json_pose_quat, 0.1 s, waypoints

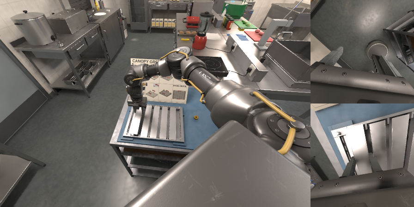R 587 -247 67, 3 -2 -100, -66 -75 0, 39. L 418 476 325, 0 0 -100, 0 -100 0, 110. Base. Head -35 48. Camera 115 -44 700, 55 -38 -74, -57 -82 0
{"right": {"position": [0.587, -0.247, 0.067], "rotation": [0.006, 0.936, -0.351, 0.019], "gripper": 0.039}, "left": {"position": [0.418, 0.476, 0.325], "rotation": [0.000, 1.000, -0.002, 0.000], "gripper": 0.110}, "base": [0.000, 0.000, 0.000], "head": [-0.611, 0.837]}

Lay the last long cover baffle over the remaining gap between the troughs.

{"right": {"position": [0.586, -0.246, 0.051], "rotation": [0.006, 0.936, -0.351, 0.018], "gripper": 0.029}, "left": {"position": [0.418, 0.475, 0.325]}, "head": [-0.604, 0.838]}
